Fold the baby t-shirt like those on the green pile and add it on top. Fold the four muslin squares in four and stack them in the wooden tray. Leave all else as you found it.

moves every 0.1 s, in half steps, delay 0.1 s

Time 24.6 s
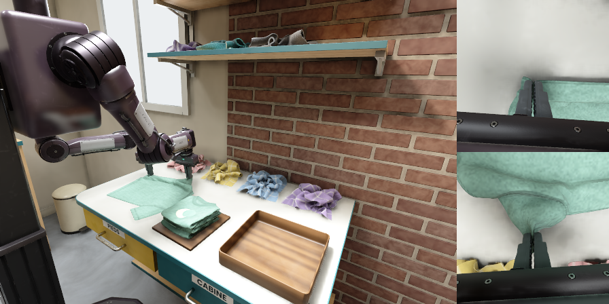C519 R453627519506599511411500545003e443557424 L400629532506599511589500454003e335569457

R513518524486500507500 L503508507486500507500
R510516521488500506500 L503506505488500506500
R506510512491500504500 L501504502491500504500
R502504500 L500502502
hold
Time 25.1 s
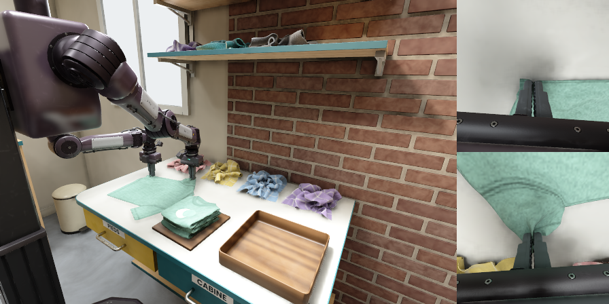C519 R456631525500600499411500545003e443541443 L401631534500600500589500454003e343567463

hold
hold
hold
hold
R501496494
R500496492
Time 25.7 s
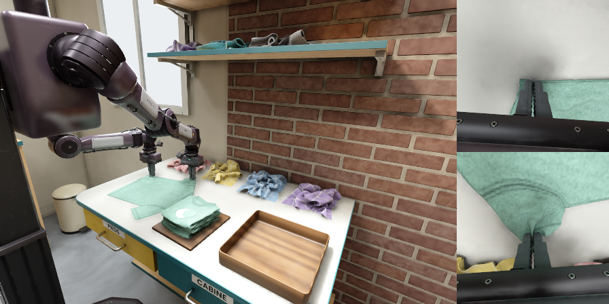C519 R456631525500600500411500545003e443541443 L401631534500600500589500454003e343567464

hold
R499496494
hold
hold
R499500496500500500510 L500500498500500502510
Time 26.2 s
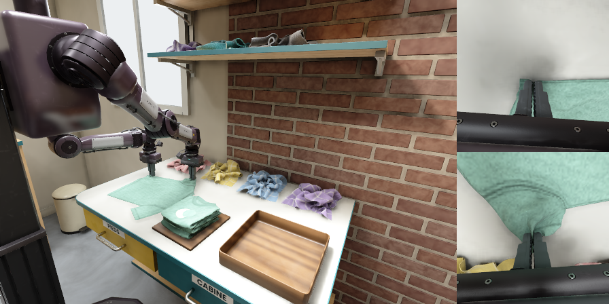C519 R456631524500600500411500545003e443541443 L401631534500600500589500454003e343567464

R499500496500500500513 L500502498500500502513
R499498496 L499502498
hold
R499498494
R499498494500500500510 L500498498500500500510
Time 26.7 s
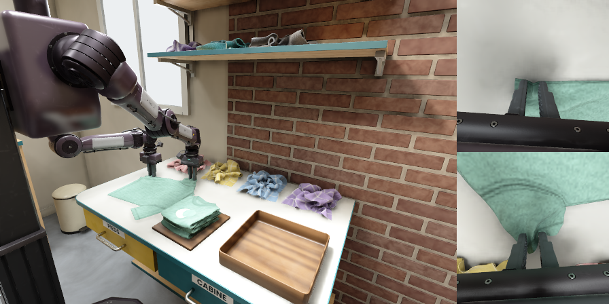C519 R456632524500600500411500545016e443541443 L401632534500600500589500454016e343567464

hold
R499498496500500500510 L500498498500500498510
hold
hold
hold
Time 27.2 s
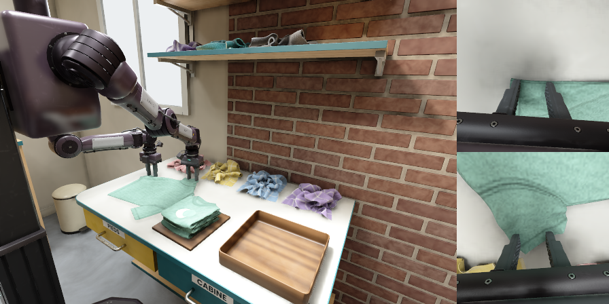C519 R457632524500600499411500545036e443540444 L401632534500600500589500454036e343567464

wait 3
R497470495502500500500 L499474498
R497448495502498500497 L499450496500502502497
R499458494502486500500 L499458496501514502500
R501478494500474500500 L499480498502526500500
R501488496500468500500 L499490498500532500500
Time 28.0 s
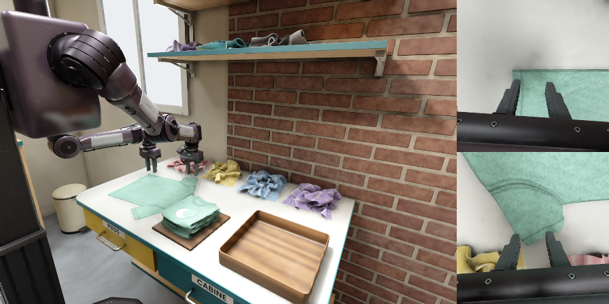C519 R456624524500600501408500539036e444544439 L401624533499600501585501448036e342567464

R499490498500464500500 L500490498500536500500
R499490496500464500500 L499490498500536500500
R501490496500466500500 L497492497500534500500
R501490496500466500500e511476515 L499492498500534500500
R499492496500464500500 L499492498500536500500
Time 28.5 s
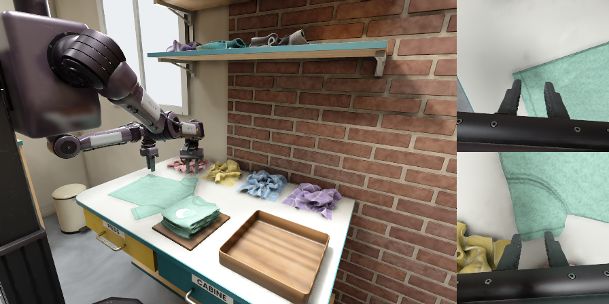C519 R457622524500600500400500506033e446543440 L400622533500600500563501422033e342567463

R501492496500464500500 L499494498500536500497
R501494494500466500500 L499494498500534500500
R501492496500466500497 L499494498500534500500
R501494496500466500500 L497494497500534500497
R499494496500466500500 L497494497500534500500
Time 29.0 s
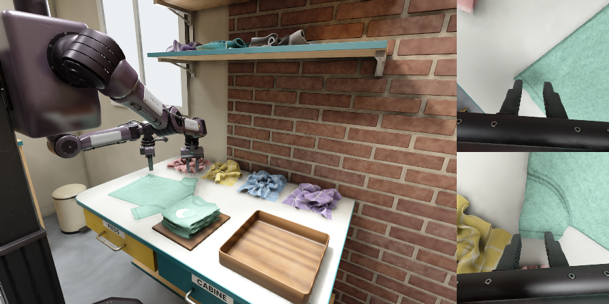C519 R457621524500600500404500472033e448539443 L400621533500600500533500406029e343567463

R501494494500464500500 L497496497500534500500
R501494494500464500500 L497496497500536500500
R501496494500466500500 L497496497500536500500
R501496496500466500500 L496496499500534500497
R503496497500466502497 L496498499500534500500
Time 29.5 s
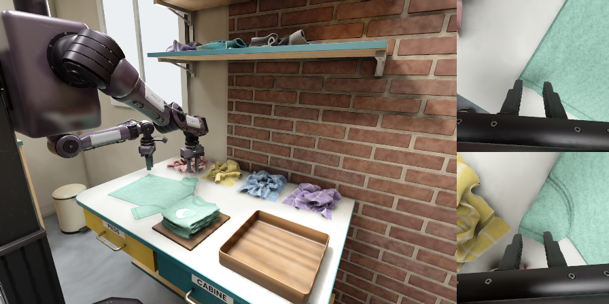C519 R458620524500600500419500441030e449536444 L399620533500600500499500400026e343567463

R501496496500466500500 L496498499500534500500
R501496496502464500500 L494498499500534500500
R503496495502464500500 L494498499500534500500
R503496495500468500500 L494498499500534500500
R501498494500472500500 L496498499500528500497
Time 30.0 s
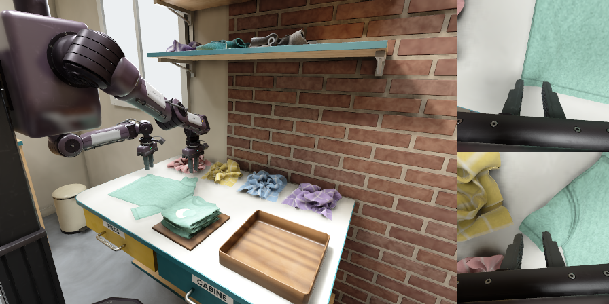C519 R459620524500600500443500418027e450533446 L398620534500600500467500406026e344567464

R501496496500478500500 L496498499500520500497
L498498500500512500497
hold
hold
hold
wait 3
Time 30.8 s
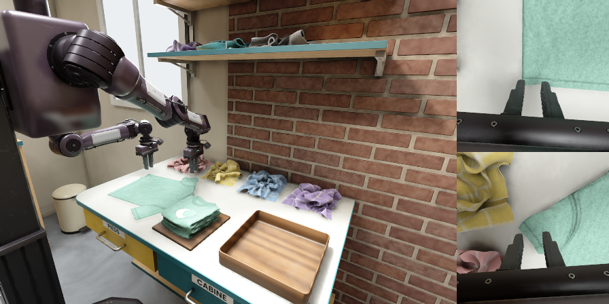C519 R459620524500600500454500411027e450531447 L397620534500600500454500411023e345567464

hold
L499498496
R497496493
hold
L499498498
hold
R499500496 L499500498
R499508498 L500510500
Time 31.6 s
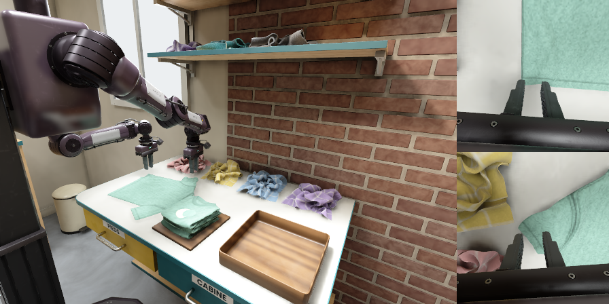C519 R459620524500600500454500411027e450532447 L397620534500600500454500411023e344567464

R498520501502498500500 L500522502
R495532503e479496512 L497532505
R495538505e475498511 L499540506
R495536503e473496512 L499536506
R496526499e479496510 L499526504
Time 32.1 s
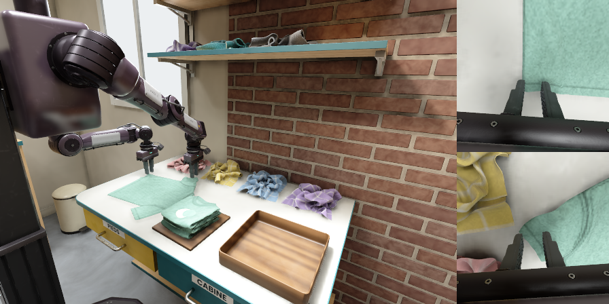C519 R458628526499600500455500411027e446531449 L397629535500600500454500411023e342567467

R497512493e489498504 L498512500
hold
R499496494500500498497
R499496494500500498496
R497494493500500500508
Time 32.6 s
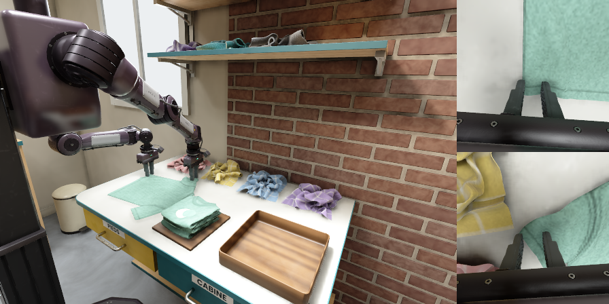C519 R458632526500600500455500411027e443530450 L397631536500600500454500411023e340566469

hold
hold
hold
hold
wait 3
R498494491
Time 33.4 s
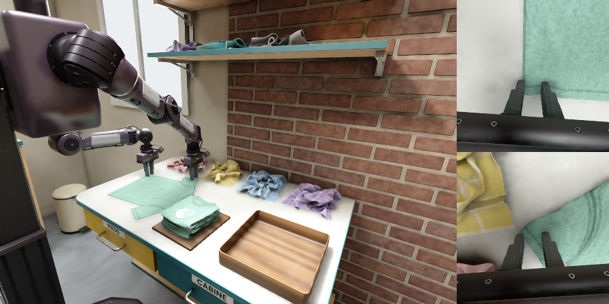C519 R458631526500600500455500411025e443530450 L397631536500600500454500411023e340566469

hold
hold
R500496492
hold
R498496491502500500500
R497498493 L500500498
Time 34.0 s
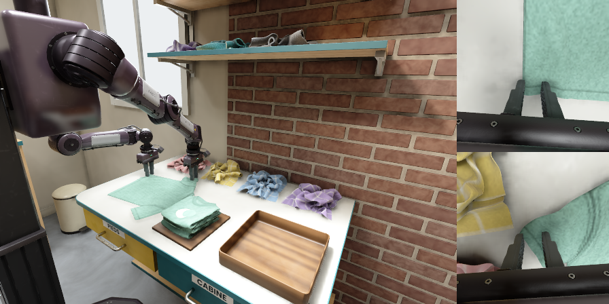C519 R458631526500600500455500411025e443530450 L397631536500600500454500411023e340566469

R499500494 L500504498
R498502491 L500506498
R498502491 L499504498
R498504491 L499504498
R498504491500500500495 L499506498500500500494
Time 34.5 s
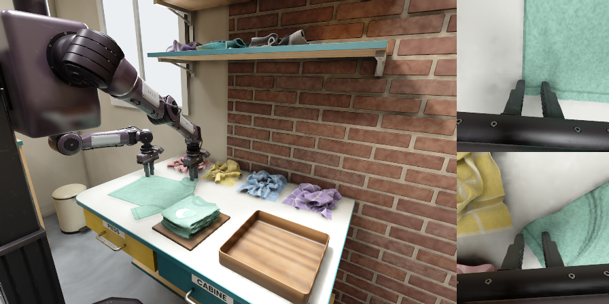C519 R458632526500600501455501411025e443531450 L397632536500600500454500411023e340566469

L499506496
R496502489500500500490 L497506495500500500490
R495502487 L497504493
R497502485500500500490 L496506491500500500490
R497502485 L496506493500500500496
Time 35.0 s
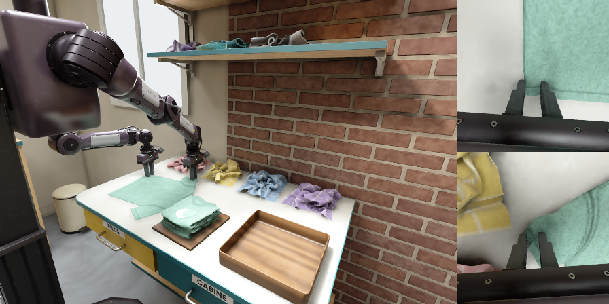C519 R457632525500600501455501411011e444530450 L397632535500600500455500411013e340566469

R497502487500500500496 L496504491500500500494
R497502487
R497504487498500500495 L496506493500500500495
R495502485 L496506493
R495502485 L496506493
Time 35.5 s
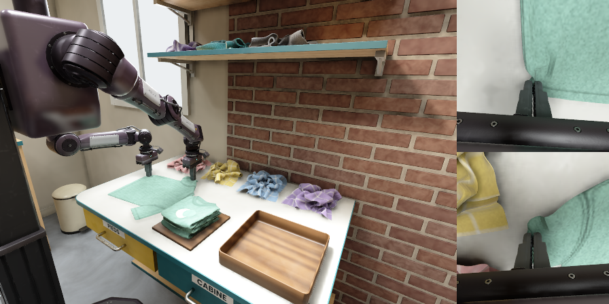C519 R457632524500600501455501411001e444531450 L396632535501600501455501411002e339567468

hold
hold
hold
R502494492504502499500e514518485 L496504493502500500500
R500488490509502498500 L496502493506502499500
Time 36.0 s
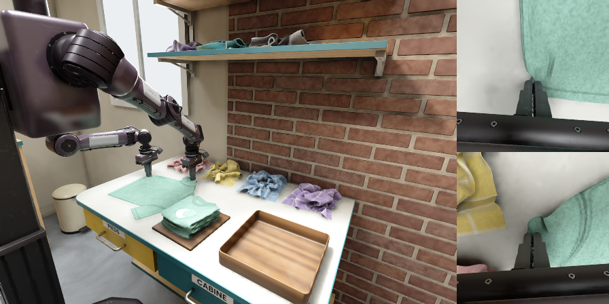C519 R457632524501600501455501411001e444531449 L396632534501600501455501411002e339567467

R495480485511502496500 L496498493509502496500
R490474479512502494500 L496494491512500494500
R489472477514500493500 L496492491514500493500
R487472476516500493500 L496490491516500491500
R485474474514500493500 L494490490516500491500
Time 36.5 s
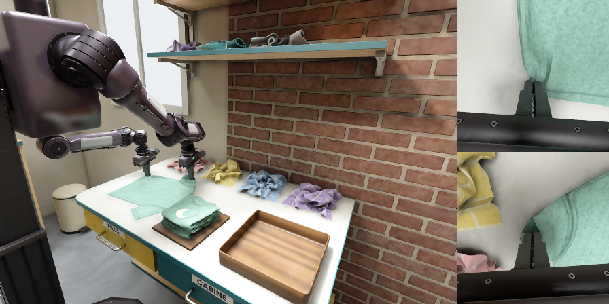C519 R455626520506599512454514412001e454544435 L395631533506599512455513412002e331568465

R484476472514500493500 L494490488514500493500
R483480467514500493500 L494490488514500493500
R482482463514500493500 L495490487514500493500
R480484463514498493500 L495492487514500493500
R480486463514500493500 L493492486514500493500
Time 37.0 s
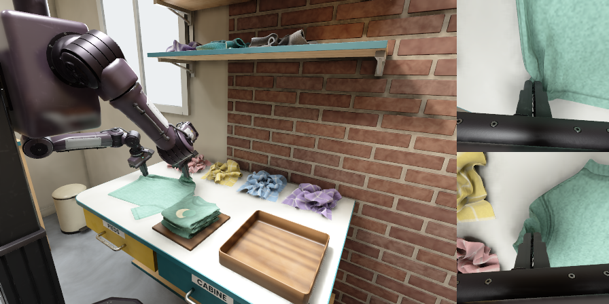C519 R451621511513596526456529415001e460553417 L394628530512596525456528415002e317566463

R482490461514500493500 L493494486512500493500
R482492463512500494500 L493494484512502493500
R483494467509500496500 L495496487512502494500
R487496476507500496500 L496498491507500496500
R493498486505500497500
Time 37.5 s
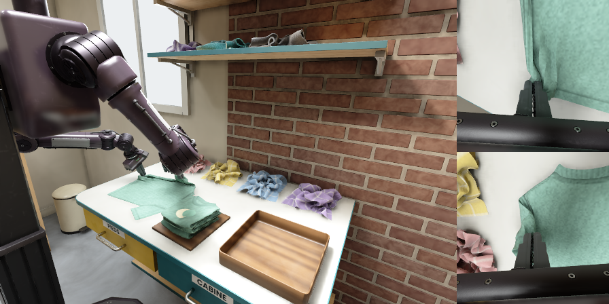C519 R446619501518592536458540419001e466555403 L392627527518592536458540419002e304562466

L499498496502500500500
hold
hold
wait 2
R500500500
R501500502
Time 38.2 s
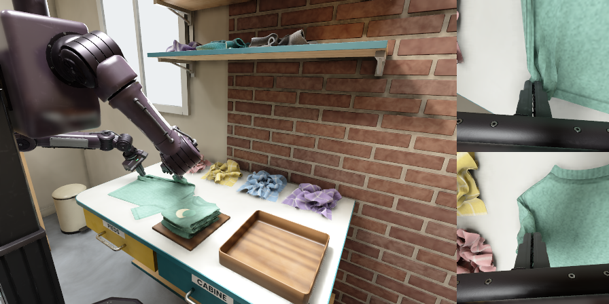C519 R445618501519591537458541419001e467554401 L392627526518591537458541419002e302561467

R501500502
hold
hold
hold
R499486498 L501488502
R498470500502500499500 L503476505
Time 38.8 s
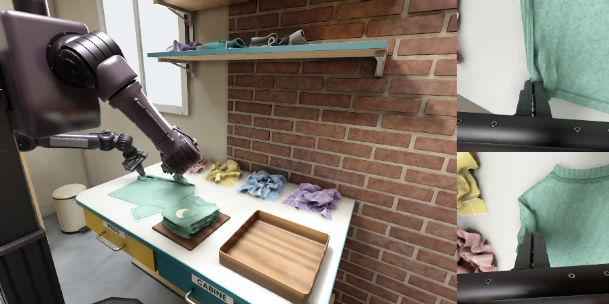C519 R445619501519591537458541419001e467554402 L392627526518591537458541419002e302561467

R500462500 L503470505500500498500
R500462498504500499500 L500470502
R499474496507498497500 L500478500502498499500
R496488491507500496500 L501488496505498495500
R490498481510500494500 L498494491510500494500
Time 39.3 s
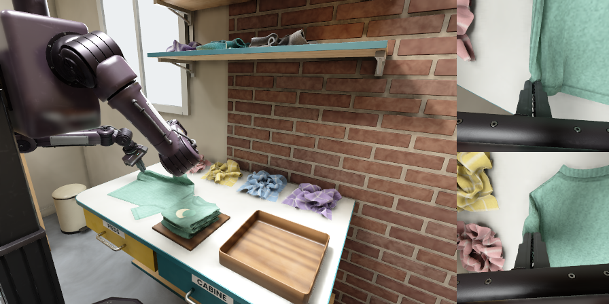C519 R445611501520590540459545420001e467555400 L392621527519591537459542419002e303562465

R482504471512500493500 L493498486512500494500
R482508463514500493500 L492500482514500493500
R480508461513500495500 L490502479512500493500
R484512463511500496500 L490504481512500494500
R485514468507500496500 L491504484512500494500
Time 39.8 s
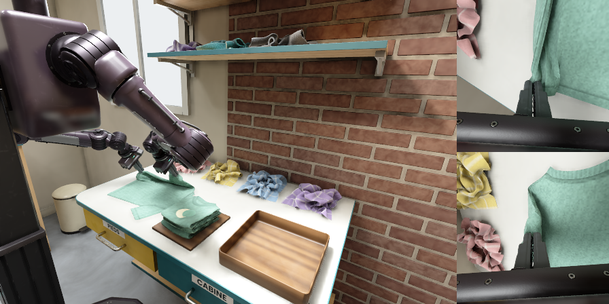C519 R441612494525583549462555426001e477547395 L391620524524585546462552424002e293554472

R486518472507500496500 L493506486510500494500
R485520474507498497500 L493510484509500496500
R489518477505498497500 L493510486509500498500
R492516482504500499500 L494506490507500497500
R496508489
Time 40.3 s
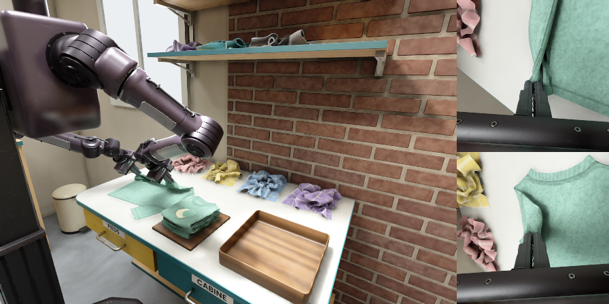C519 R438617486527579554464561429001e483540398 L389623520527580554464560429002e290550477

R497502495 L499500496
hold
R499500498500500498500
R500498498
hold
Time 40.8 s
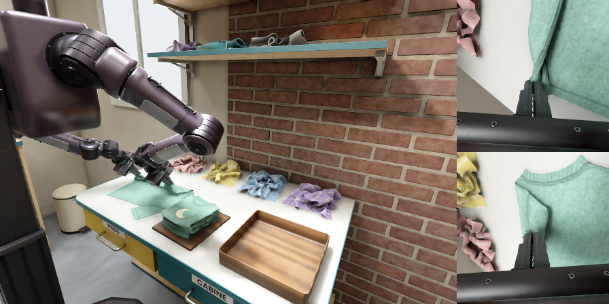C519 R437618485527579555464562430001e484539399 L389623519528579555464561430002e290550477

hold
hold
hold
R500498498 L501496502496500501500
R500496500 L504492507491500504500
R501494502500500502500 L506490508486500507500
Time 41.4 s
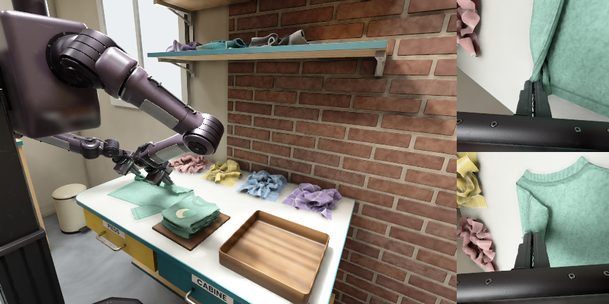C519 R437618485528579555465562430001e484539399 L389623520527580553464559428002e290550477

R501494502 L508488510481500510500
R503494503498502500500 L506488512479500512500
R503494503 L505490513479500512500
R501494502 L506492512481502510500
R501494504500500502500 L506492512481502510500
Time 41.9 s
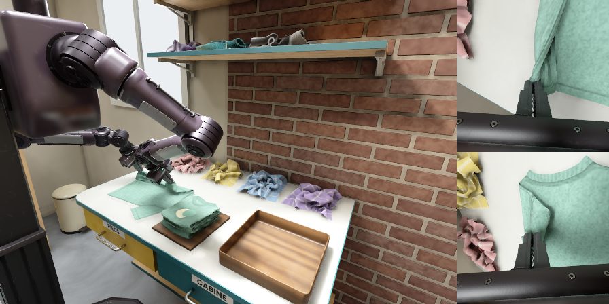C519 R438617486528580554464561429001e483540398 L391620524519591537459542419002e297558467

R503494505 L504494511481500512500
R503494503 L506494510479500512500
R503494503500500500500 L506494510479500512500
R503494505498500500500 L506496510481500512500
R501494504 L506498510481500510500
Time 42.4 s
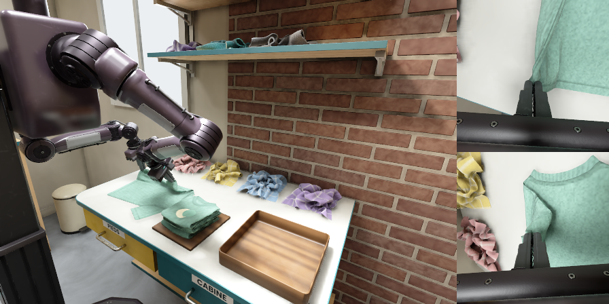C519 R439615488527580553463559429001e482541396 L392619527510598519456521413002e323568456

R499494504 L504498509481500510500
R501494504500500502500 L504500509481500512500
R501496504 L504500509479500512500
R503496505498500500500 L504502509479500510500
R503494507498500500500 L504504509481500510500
